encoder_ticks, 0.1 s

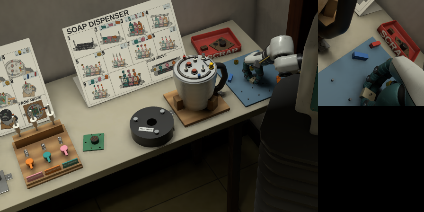R joints -33 36 109 0 -47 56, 285 -423 823, 0 1 -100, 88 -47 0, 14, tips 16 31 124, 24 60 125, 6 60 125, -10 41 64, -21 39 58. Torso joints 452. Base. Camera -34 1037 2150, 32 -64 -70, -93 -37 -7
1667,2463,3289,2047,1514,2686,14,16,31,124,24,60,125,6,60,125,-10,41,64,-21,39,58,452,0,0,2048

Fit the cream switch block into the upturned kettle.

1667,2463,3289,2047,1515,2686,0,17,47,119,23,52,123,5,52,122,-10,41,61,-21,40,55,452,0,0,2048
